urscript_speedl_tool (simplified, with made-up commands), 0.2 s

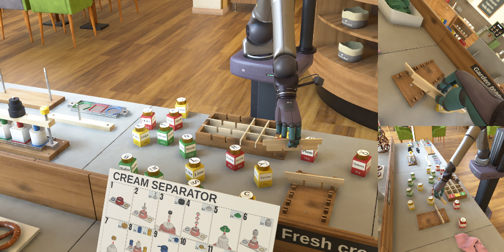R 289 744 1228, 0 100 -1, -4 -1 -100, 1, tips 15 38 124, 24 54 126, 6 53 126, -10 41 57, -22 41 52. Base. Camera 881, -2 48 88, 100 5 0

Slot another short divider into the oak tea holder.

speedl(in_tool([-0.070, -0.136, -0.015, 0.00, 0.01, -0.58]), a=5)
rq_move(255)
set_thumb([0.000, 0.000, 0.000])
set_index([0.000, 0.000, 0.000])
set_middle([0.000, 0.000, 0.000])
set_ring([0.000, 0.000, 0.000])
set_little([0.000, 0.000, 0.000])
set_base([0.000, 0.000, 0.00])
